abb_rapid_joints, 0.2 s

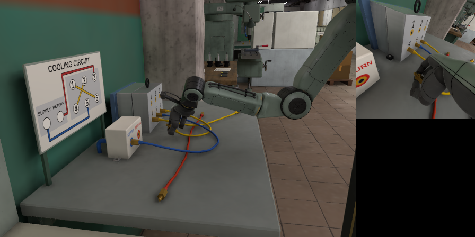R joints -74 24 82 -36 -85 90, 372 582 864, 8 33 -94, 97 -23 0, 0, tips 22 45 126, 26 63 129, 8 55 73, -14 53 66. Torso joints 661. Base. Camera -711 792 1277, 93 -21 -30, -23 -97 -3
MoveAbsJ [-73.7,23.9,81.7,-36.1,-84.8,90.0], vmax, fine, tool0;
g_MoveTo 0.0;
Set_thumb [22.3,44.6,126.3];
Set_index [26.1,63.4,129.2];
Set_middle [7.8,55.1,73.0];
Set_ring [-14.1,52.6,66.3];
Set_torso [660.7];
Set_base [0.0,0.0,0.0];

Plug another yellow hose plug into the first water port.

MoveAbsJ [-73.7,24.9,77.1,-36.1,-81.4,92.3], vmax, fine, tool0;
Set_thumb [24.3,53.2,122.1];
Set_index [27.2,55.8,123.0];
Set_middle [7.8,54.1,75.5];
Set_ring [-14.1,51.5,67.4];
Set_base [0.1,0.0,0.0];
